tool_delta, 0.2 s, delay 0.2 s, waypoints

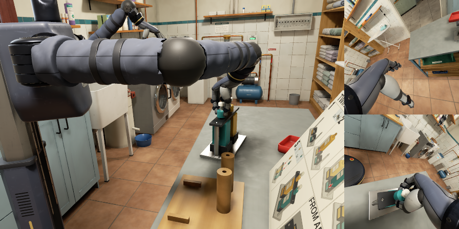R 156 269 791, 1 100 -1, -40 1 92, 25, tips 14 26 124, 21 66 126, 4 66 125, -13 60 121, -27 62 110. L -100 79 1292, 0 100 0, -98 0 -20, 96, tips 15 12 123, 21 -106 124, 4 -106 125, -13 -107 122, -28 -104 102. Base. Camera 425, -2 32 95, 100 5 0

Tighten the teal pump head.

R499501500500500578486t502512497i500493498m500497499r500500500l500500500 L500501501 B500500500
